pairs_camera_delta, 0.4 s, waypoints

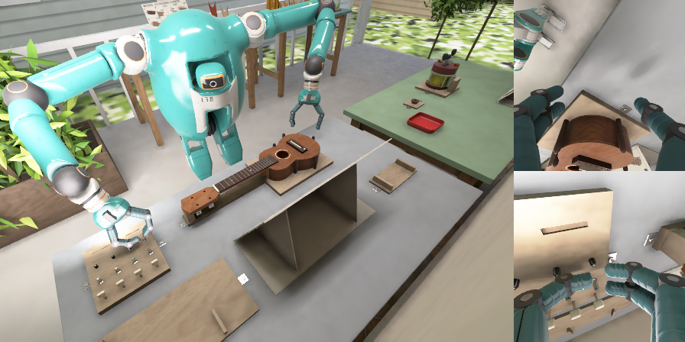R -324 189 710, 53 71 47, 71 -67 20, 13, tips 0 -16 130, 12 14 131, -12 14 130. L 209 -200 1067, -5 89 46, 95 18 -24, 89, tips 0 54 145, 12 -53 147, -12 -53 147. Base. Camera 646, -3 -73 -68

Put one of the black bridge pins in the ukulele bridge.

R: position x=-4 y=+2 z=+0 rotation rx=+13.7 ry=+2.1 rz=+26.7 grip=+1 thumb thumb_x=+0 thumb_y=+0 thumb_z=+0 index index_x=+0 index_y=+0 index_z=+0 middle middle_x=+0 middle_y=+0 middle_z=+0 | L: position x=+0 y=+0 z=+0 rotation rx=+0.0 ry=+0.0 rz=+0.0 grip=-1 thumb thumb_x=+0 thumb_y=-1 thumb_z=+1 index index_x=+0 index_y=+0 index_z=+0 middle middle_x=+0 middle_y=+0 middle_z=+0 | base forward=-1 left=+0 turn_left=+0.0
